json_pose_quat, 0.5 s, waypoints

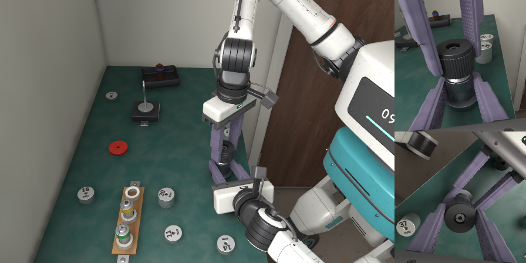R 396 -179 883, 0 1 -100, 91 42 0, 49. L 396 -181 829, -9 -93 -35, -100 10 0, 42. Base. Camera 657 290 1428, -27 -69 -67, -94 33 4
{"right": {"position": [0.396, -0.179, 0.883], "rotation": [0.003, -0.539, -0.842, -0.003], "gripper": 0.049}, "left": {"position": [0.396, -0.181, 0.829], "rotation": [0.423, 0.551, -0.608, 0.385], "gripper": 0.042}, "base": [0.000, 0.000, 0.000]}

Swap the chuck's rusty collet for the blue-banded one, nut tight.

{"right": {"position": [0.396, -0.181, 0.881], "rotation": [0.002, -0.723, -0.691, 0.000], "gripper": 0.059}, "left": {"position": [0.397, -0.180, 0.830], "rotation": [0.424, 0.551, -0.607, 0.385], "gripper": 0.031}}
